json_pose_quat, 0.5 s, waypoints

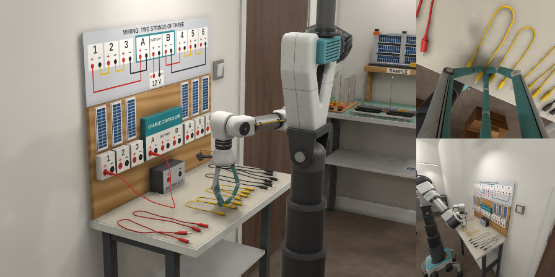R 353 -108 829, 0 0 -100, -3 -100 0, 4, tips 0 -12 199, 3 3 198, -7 5 198. Base. Camera -625 1631 1631, 49 -83 -27, -86 -51 0
{"arm": {"position": [0.353, -0.108, 0.829], "rotation": [0.002, -1.000, 0.015, 0.001], "gripper": 0.004, "thumb": [0.000, -0.012, 0.199], "index": [0.003, 0.003, 0.198], "middle": [-0.007, 0.005, 0.198]}, "base": [0.000, 0.000, 0.000]}

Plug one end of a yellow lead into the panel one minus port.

{"arm": {"position": [0.380, -0.048, 0.924], "rotation": [-0.004, -0.964, -0.264, 0.010], "gripper": 0.000, "thumb": [0.000, -0.005, 0.196], "index": [-0.004, -0.003, 0.195], "middle": [0.000, 0.000, 0.195]}}
